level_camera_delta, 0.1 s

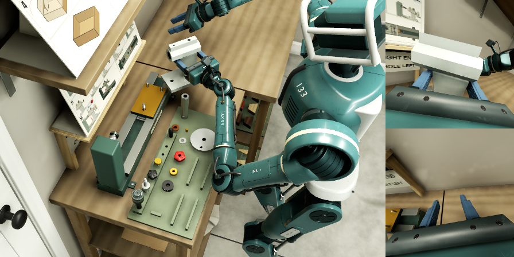R -30 1156 1334, -81 57 12, 14 0 99, 50. L 15 1103 1129, -62 2 78, 78 0 62, 71. Base. Camera 1324, 3 80 59, 100 -4 0

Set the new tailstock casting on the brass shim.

R501498499500500500500 L461479482502474502490
